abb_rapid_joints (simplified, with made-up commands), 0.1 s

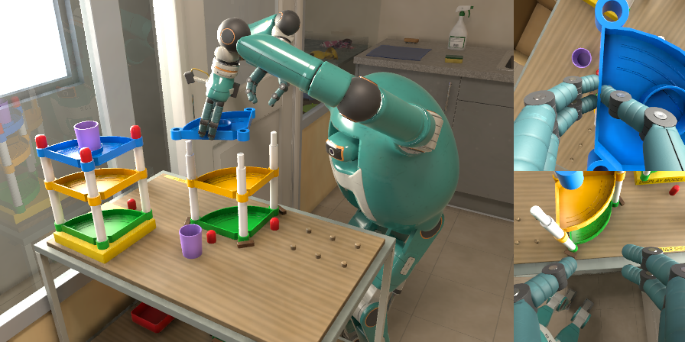R joints 120 66 -41 129 101 -94 152, 382 -66 322, 48 32 -82, 57 -82 1, 45, tips 0 -32 146, 12 31 147, -12 31 146. L joints 133 55 -76 67 -75 95 -71, 605 133 332, 27 -13 -95, -44 -90 0, 0, tips 0 7 145, 12 -6 146, -12 -7 146. Torso joints 427. Base. Camera 891 1166 759, -33 -83 -45, -93 38 -2
T_ROB_R: MoveAbsJ [120.3,65.8,-41.4,128.8,101.2,-94.4,151.6], v10, fine, tool0;
T_ROB_R: g_MoveTo 45.3;
T_ROB_R: Set_thumb [0.0,-31.8,145.7];
T_ROB_R: Set_index [11.5,30.5,146.7];
T_ROB_R: Set_middle [-11.5,30.8,146.4];
T_ROB_L: MoveAbsJ [133.3,54.6,-76.2,67.0,-75.1,95.3,-71.2], v10, fine, tool0;
T_ROB_L: g_MoveTo 0.0;
T_ROB_L: Set_thumb [0.0,6.6,144.5];
T_ROB_L: Set_index [11.5,-6.4,146.1];
T_ROB_L: Set_middle [-11.5,-6.8,146.2];
Set_torso [426.5];
Set_base [0.0,0.0,0.0];

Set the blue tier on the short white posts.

T_ROB_R: g_MoveTo 45.8;
T_ROB_R: Set_thumb [0.0,-32.4,145.2];
T_ROB_R: Set_index [11.5,30.9,146.7];
T_ROB_R: Set_middle [-11.5,31.4,146.3];
T_ROB_L: MoveAbsJ [132.7,53.3,-74.3,67.3,-73.5,95.3,-77.7], v150, fine, tool0;
T_ROB_L: Set_thumb [0.0,-25.1,121.6];
T_ROB_L: Set_index [11.5,20.4,130.2];
T_ROB_L: Set_middle [-11.5,21.1,129.4];
Set_base [-0.1,-0.1,0.0];
